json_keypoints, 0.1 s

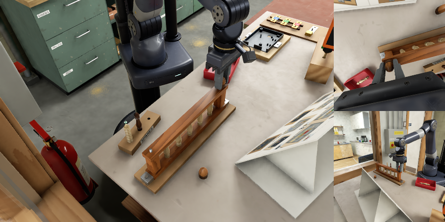R 506 105 1040, -1 0 -100, 48 -88 0, 24. Camera 1033 -223 1561, -67 19 -72, 34 94 -7
{"arm": {"points": [507.0, 104.8, 1160.4, 495.5, 123.9, 1040.4, 516.6, 85.2, 1040.4]}}

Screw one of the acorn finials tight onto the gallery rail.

{"arm": {"points": [506.8, 105.1, 1159.8, 491.8, 130.7, 1039.9, 520.0, 78.7, 1039.8]}}
